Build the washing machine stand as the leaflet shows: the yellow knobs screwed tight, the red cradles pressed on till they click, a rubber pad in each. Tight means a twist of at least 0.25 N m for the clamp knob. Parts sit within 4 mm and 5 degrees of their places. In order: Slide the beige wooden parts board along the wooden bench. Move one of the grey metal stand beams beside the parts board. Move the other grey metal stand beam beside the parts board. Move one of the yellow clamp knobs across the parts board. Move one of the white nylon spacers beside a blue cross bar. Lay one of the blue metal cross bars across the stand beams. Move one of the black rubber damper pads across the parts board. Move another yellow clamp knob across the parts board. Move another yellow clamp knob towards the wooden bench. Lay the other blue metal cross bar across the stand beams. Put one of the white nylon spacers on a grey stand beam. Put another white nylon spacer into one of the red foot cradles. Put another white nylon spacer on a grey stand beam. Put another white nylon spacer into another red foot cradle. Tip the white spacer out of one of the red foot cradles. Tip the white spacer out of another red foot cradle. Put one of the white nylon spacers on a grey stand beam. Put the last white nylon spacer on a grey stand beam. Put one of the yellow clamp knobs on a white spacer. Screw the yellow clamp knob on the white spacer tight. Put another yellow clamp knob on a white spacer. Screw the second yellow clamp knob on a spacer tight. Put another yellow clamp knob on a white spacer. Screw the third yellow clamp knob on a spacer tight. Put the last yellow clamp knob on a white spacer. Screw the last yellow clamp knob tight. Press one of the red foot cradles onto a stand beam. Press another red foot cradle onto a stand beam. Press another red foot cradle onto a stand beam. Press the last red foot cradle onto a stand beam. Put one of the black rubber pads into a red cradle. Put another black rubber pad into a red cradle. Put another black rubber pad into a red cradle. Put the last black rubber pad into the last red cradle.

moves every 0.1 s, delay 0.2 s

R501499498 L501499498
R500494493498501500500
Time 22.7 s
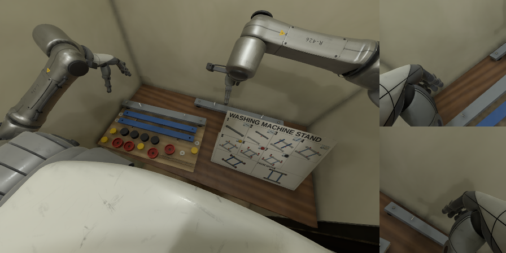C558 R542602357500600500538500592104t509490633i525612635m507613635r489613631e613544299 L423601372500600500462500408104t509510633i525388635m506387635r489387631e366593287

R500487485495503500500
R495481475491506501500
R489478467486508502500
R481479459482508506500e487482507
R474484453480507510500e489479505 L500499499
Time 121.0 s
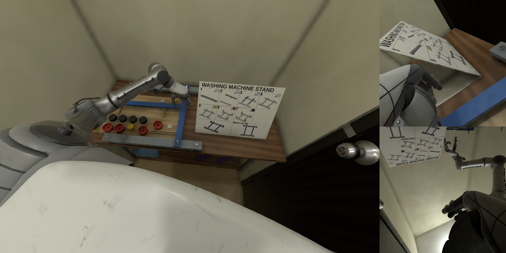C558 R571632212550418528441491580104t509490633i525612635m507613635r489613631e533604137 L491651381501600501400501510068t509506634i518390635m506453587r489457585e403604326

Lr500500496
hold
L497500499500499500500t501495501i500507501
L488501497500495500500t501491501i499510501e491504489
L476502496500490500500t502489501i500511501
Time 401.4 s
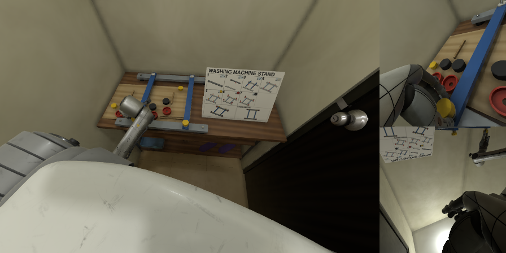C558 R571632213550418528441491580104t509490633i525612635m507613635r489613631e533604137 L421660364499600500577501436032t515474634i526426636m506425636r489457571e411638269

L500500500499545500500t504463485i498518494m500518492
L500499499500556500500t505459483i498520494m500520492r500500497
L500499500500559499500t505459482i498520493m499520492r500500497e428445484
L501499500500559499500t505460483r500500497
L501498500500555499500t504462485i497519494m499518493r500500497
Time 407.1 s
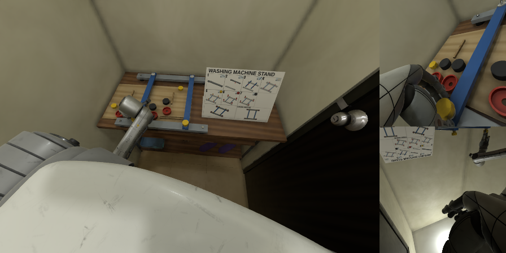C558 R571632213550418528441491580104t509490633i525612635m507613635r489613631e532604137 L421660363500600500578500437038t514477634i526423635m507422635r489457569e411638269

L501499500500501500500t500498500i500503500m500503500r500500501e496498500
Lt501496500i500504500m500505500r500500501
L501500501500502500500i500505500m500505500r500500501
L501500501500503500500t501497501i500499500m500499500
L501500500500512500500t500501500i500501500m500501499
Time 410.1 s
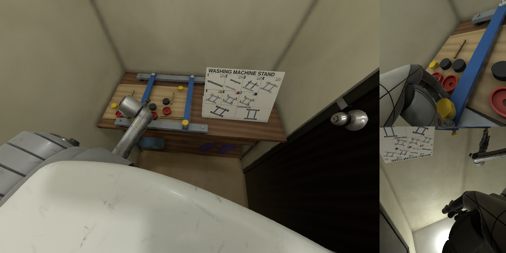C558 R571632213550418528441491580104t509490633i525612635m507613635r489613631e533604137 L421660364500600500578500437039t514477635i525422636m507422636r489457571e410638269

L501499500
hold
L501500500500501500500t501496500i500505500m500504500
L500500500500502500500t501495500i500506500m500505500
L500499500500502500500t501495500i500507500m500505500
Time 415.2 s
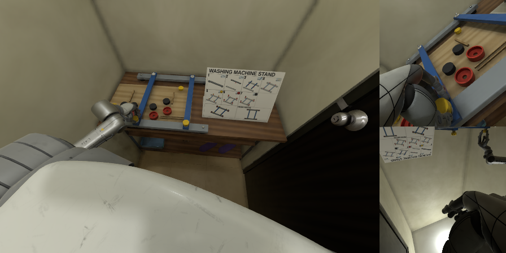C558 R572632213549418528441491580104t509490633i525612635m507613635r489613631e534604137 L423660362499600500482500402025t516466633i525427635m504423635r489456564e375612262

L504498501500500500500t500499500i501500500m500501500r500501502
Lt500501500m500499500
L503499501500499500500i500499500
L501500501500488500500t500500499i500498500m501500499
L500500500500470500500i500497500m500499499
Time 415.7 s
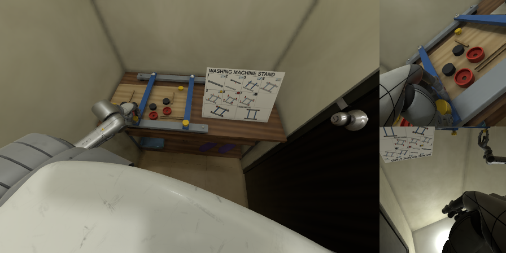C558 R571632213549418528441491580104t509490633i525612635m507613635r489613631e533604137 L424660362499600500483500402028t515468634i526427635m503421636r489457564e375612262

L501499500501456500500t500502500i500496500m500497500
L501499500500451501500i500498500
L501500500500450501500i499500500m500499500e561539518
L501500500500450501500
L500500499499460502500i499502500
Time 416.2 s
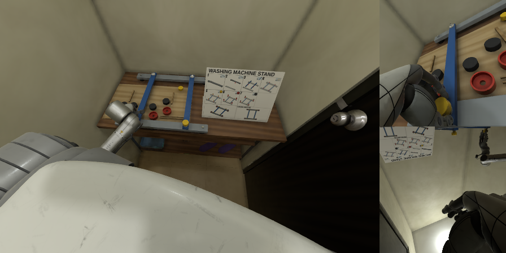C558 R571632213550418528441491580104t509490633i525612635m507613635r489613631e533604137 L423660363501600500543500409035t515470633i526423635m503416635r489457564e394629262

L501500498499479502500m500502500
L500500498i499504500
Li499504499m500503499
Li499505499m500504499
Lt500500501i499501500m503500500r500500507
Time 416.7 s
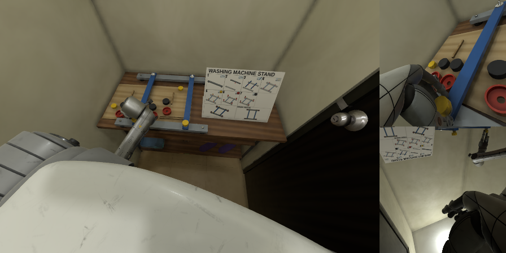C558 R571632212550418528441491580104t509490633i525612635m507613635r489613631e533604137 L424660363500600501577501436036t515471633i526422636m503416636r489457564e412638269

L499499498499501500500t500499501i499500500
Lt500498501r500500506
L499499498500502500500t500498499i499503499m501503499r500500502
L500500498500512500500t501485495i499510498m500509498r500500498
L501500498500529500500t503472489i498517496m500516496r500500497e461483483
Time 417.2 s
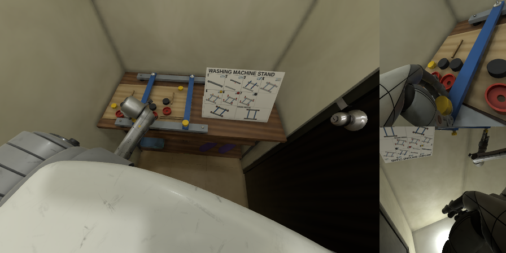C558 R571632213550418528441491580104t509490633i525612635m507613635r489613631e533604137 L423660363500600500576500435035t515470634i526421635m506415636r489457571e412638269

L501499497500543500500t504465484i497522494m500520494r500500497
L502499497500549500500t503468485r500500497
L502499498500550500500t503468484i498523493m501520493r500500497
L502499499500550499500t503468484r500500497
L500498500500540499500t502470485i498513496m502522492r500499497
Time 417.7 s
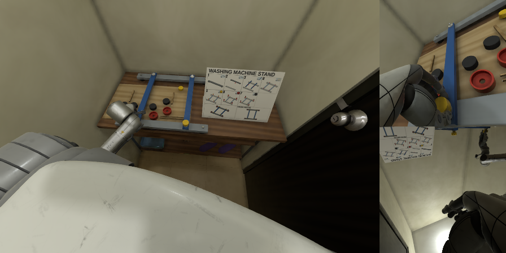C558 R571632213549418528441491580104t509490633i525612635m507613635r489613631e533604138 L424660362498600500525500403024t517462632i525426635m503418635r489457567e393628262

L499497501500521499500t502471486i499506499r500499497
Lt501474487i500499501m502522492r500499497
Lt501473487i500500501m501524492
Lt500478491i499505499m499520494r500499498
Lt500489496i500503499m499509498r500499500
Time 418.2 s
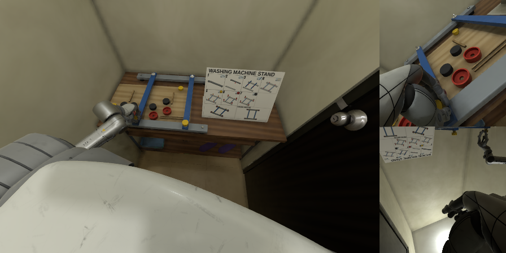C558 R571632213549418528441491580104t509490633i525612635m507613635r489613631e533604137 L425661362499600500481500402010t518457630i524439632m507421634r489456562e375613262

Lt500500499i500499500m499499500r500500501
Lt500500499
Lt500500499i500497500m500499499r500501501
Li500497500m500499499
L498498501t500500499
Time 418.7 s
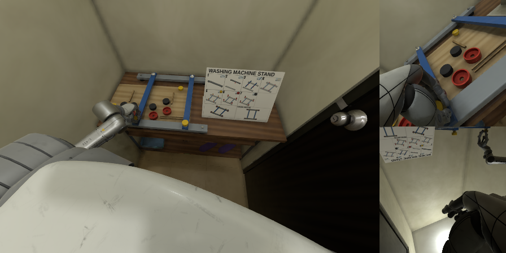C558 R571632213550418528441491580104t509490633i525612635m507613635r489613631e533604137 L425660362500600500481500402013t517459631i524440632m507420635r489455562e375612262

Lt500503500i500495501m500495500
hold
Lt500503500m500498500
Lm500501500
Lm500502500
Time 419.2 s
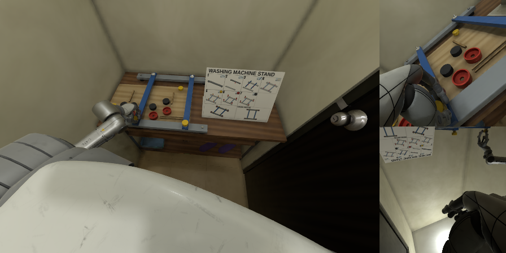C558 R571632213550418528441491580104t509490633i525612635m507613635r489613631e533604137 L424660362500600500481500402021t517462631i524434632m507415634r489456563e375612262

Lm500502500
Lm500503500
Lm500503500
Lm500503500
hold
L499499501500499500500m500502500
L499499501500498500500m500502500
L499499500500497500500m500502500
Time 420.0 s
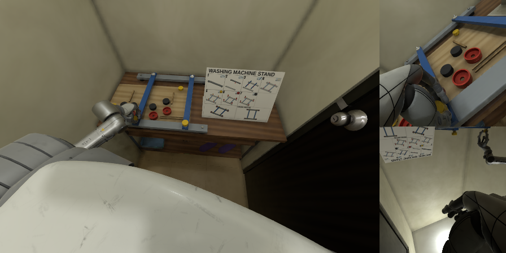C558 R571632213550418528441491580104t509490633i525612635m507613635r489613631e533604137 L424660362499600500481500402020t517463631i524434632m507420634r489456563e375612262

L499499500500487501500m500502500
L499500500500470501500t500499500
L499500500501456501500m500503499e551546501
L499500500500451501500m499505499
L498500500500450501500i500499500
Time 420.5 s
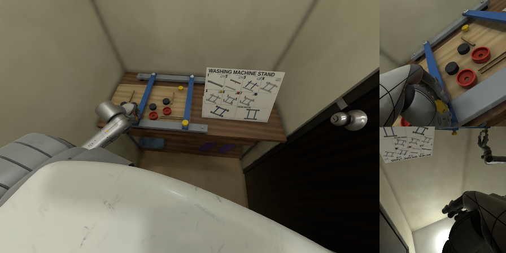C558 R571632213550418528441491580104t509490633i525612635m507613635r489613631e533604137 L424660362500600500501500400021t517464631i524434632m507418635r489456563e382619261

L497500499500450501500m498508498
L497500496499460502500m498510497
L497500495499479502500m497511497
L498499496499493501500m497510497
L498499496m497509498e498499502
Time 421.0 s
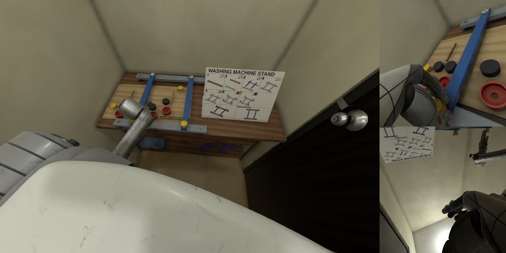C558 R571632212550418528441491580104t509490633i525612635m507613635r489613631e532603136 L424660362500600501574500432021t517462631i524434632m509418635r489456563e410638267

hold
Lm497510497
hold
Lt499507503i501494503m498501500r500501509
L498499496500500501500t499506503i501495503m499500500
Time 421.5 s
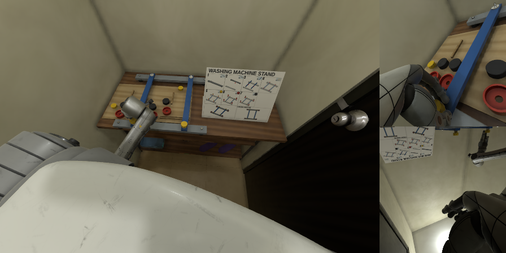C558 R571632212550418528441491580104t509490633i525612635m507613635r489613631e533604136 L424660363500600501577500436020t517463631i524434632m508419635r489456563e412638269

L498499496500501501500i501498503m499499501
L498499496499502501500t500499500i500499500m499502500r500500501
L498500497499510500500t501485496i499505498m498509498r500499498
L499500498500524500500t503471489i498512496m498517495r500500497
L499500498500535500500t504465483i498517494m498521492r500500497e455478480
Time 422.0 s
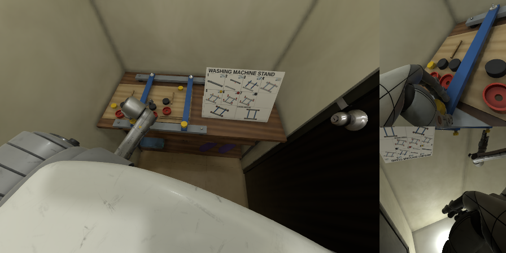C558 R571632213550418528441491580104t509490633i525612635m507613635r489613631e533604137 L424660363499600500575501434029t516468634i525429635m508417636r489457571e411638269

L501499497500540500500t502478488i499512496m499518494r500500497
L501498497500532500500t500487494i500508498m499514496r500500497
L501498498500517499500t498497500i500505499m500508498r500500497
Lt498500502i499505499m500506499r500500497
Lt498504503i499504500m500504500r500499497
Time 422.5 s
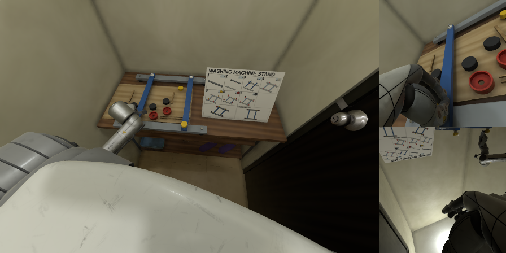C558 R571632213549418528441491580104t509490633i525612635m507613635r489613631e533604137 L425660362499600500532500405000t520445626i525437633m506428633r489456567e393628262

Lt497507503i500502500m500502500r500499497
L502499498t497508503i500501500m500501500r500500499
L503495499t496516504i501492501m500497500r500501503
L504491500t495526505i501484502m500492501r500501506
L504487500t496525503i501482501m500491501r500500508
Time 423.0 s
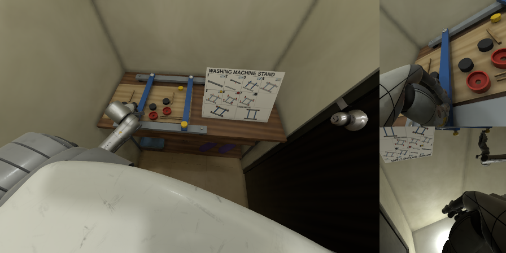C558 R571632213549418528441491580104t509490633i525612635m507613635r489613631e533604137 L425660362500600500527500404002t519451630i525438634m506428634r489456562e391627262

L503483500r500500506
L502477500
L501475500
L500478500
L501485501
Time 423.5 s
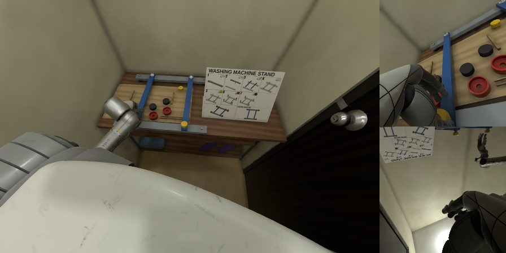C558 R571632213550418528441491580104t509490633i525612635m507613635r489613631e533604137 L426653362500600500527500404045t514479634i526418635m507418635r489457571e391627265

hold
L501498500
hold
hold
hold
hold
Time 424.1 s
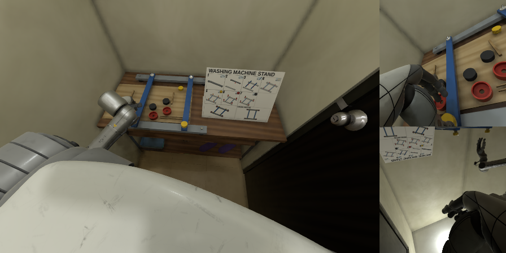C558 R571632213549418528441491580104t509490633i525612635m507613635r489613631e533604137 L426646362500600500527500404045t514480634i526418635m507418636r489457571e390626267

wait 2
Lt500501500i500499501
Lt499508501i500491502m500495500r500501505
Lt497518501i499484502m500485501r499499526
Lt496525499i499476499m500476500r498471553
Lt497522498i499479498m500476500r498441552
Lm500484499r500441530
Lr501460507
Lr501481499
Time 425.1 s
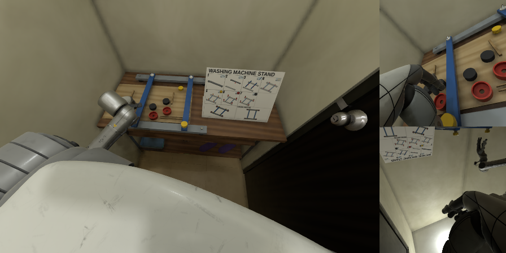C558 R571632213549418528441491580104t509490633i525612635m507613635r489613631e533604137 L426646362500600500527500404095t510505634i525393636m507395636r487431626e389626267

hold
L507502500500502501500t501495501i500506501m500503500r500504499e499499502
L518506500500506501500t501491501i500509501m500507500r500510499e501500503
L532512499500510500500t502489500i500511500m500510500r500511500e505504504
L545518497500515500500t502490500i500510500m500510500r500509500
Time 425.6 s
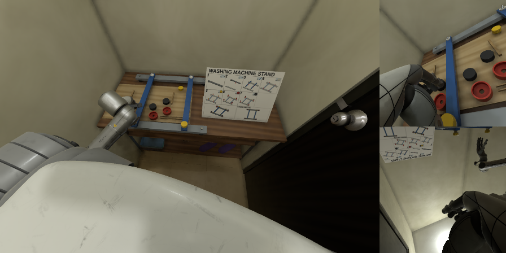C558 R571632213549418528441491580104t509490633i525612635m507613635r489613631e533604137 L427647362499600500526500404104t509509633i525390635m507388635r488390632e389625268

L552521493500517500500t502491500i500510500m500510500r500509500
L553520489500518499500t502491500i500510500m500511500r500510500
L545517488500515499500t501496500i500504500m500510500r500505500
L532513489500511499500t501497500i500503500m500505500r500504500
L520508493500507499500t500501500i500500499m500500499
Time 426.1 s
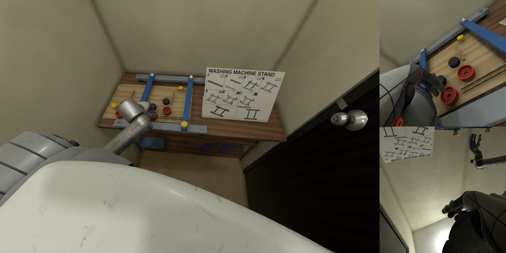C558 R571632213550418528441491580104t509490633i525612635m507613635r489613631e533604137 L448655360499600500502500400070t512492634i525407636m507404635r488407631e394629270

Lt500491500i500506500m500501500
Lt500499500i500501500
L500499500t500498500i500502500m500501500
Li500499500m500501500
L500505500m500501500
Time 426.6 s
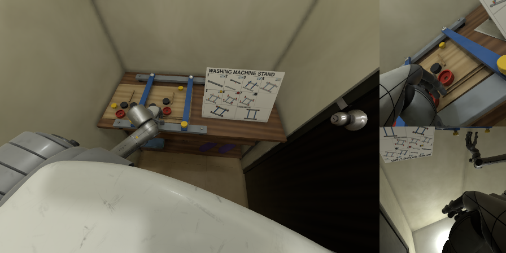C558 R571632213550418528441491580104t509490633i525612635m507613635r489613631e533604137 L457659357499600500490500400058t513486634i525413635m507410635r488411631e397630269

L500515500i500499500
L500522500
L500524500e502501493
L501520499
L501515499
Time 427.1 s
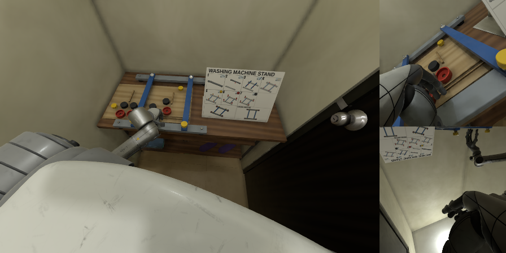C558 R571632213550418528441491580104t509490633i525612635m507613635r489613631e533604137 L457664357499600500490500400060t512487634i525412635m507411635r488411631e397631267

L501508500
L500503500
hold
hold
hold
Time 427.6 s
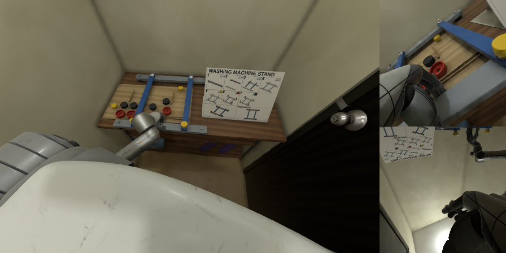C558 R571632213550418528441491580104t509490633i525612635m507613635r489613631e533604137 L457671357499600500490500400060t512487634i525411635m507411635r488411631e398632265

Lt501497500i500503500m500504500r500504500
Lt501493500i500507500m500507500r500507500
Lt502491500i500510500m500510500r500510500
Lt502489500i500507500m500503500r500510500
Lt500497499i500502499m500501499r500501500
Lt501482496i499510498m500505498r500503499
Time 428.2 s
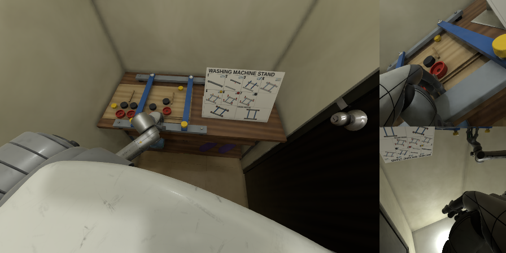C558 R571632213550418528441491580104t509490633i525612635m507613635r489613631e533604137 L457671357500600501490501400047t514480634i525417636m507417636r488417632e398632265

Lt503466490i498519496m500510497r500506498
Lt504461486i498524494m500513496
L503500500t503462487
L506499501499499500500t504460485i498526493m499516496
L508499501t504459486
Lt504459485m500515497
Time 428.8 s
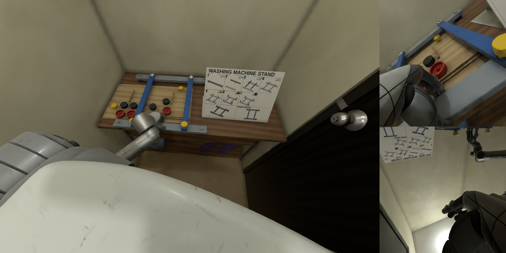C558 R571632213550418528441491580104t509490633i525612635m507613635r489613631e533604137 L457671357499600500490500400044t514478634i525418635m507417635r488417631e398632265

Lt504458485i498525494m500514497
Lt504458484
Lt504458484i499524494
L505500500t504459485
L506500500t504459485m500513496
Lt503460485i498523494
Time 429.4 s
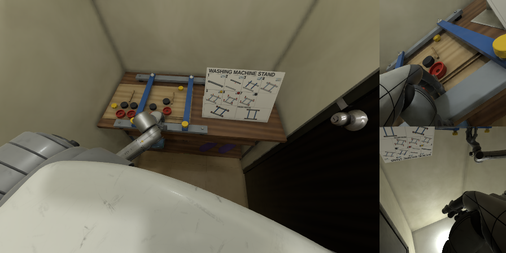C558 R571632213549418528441491580104t509490633i525612635m507613635r489613631e533604137 L459671357499600500491500400044t514479634i525419635m506418635r488418631e400632267

L506500500t503460486
Lt503461487m500512497
Lt503460486
Lt503460486
Lt501479495i499511498m500506498r500503500
Lt500501500i500501500m500501500r500501500
Li500499500m500499500r500499500
hold
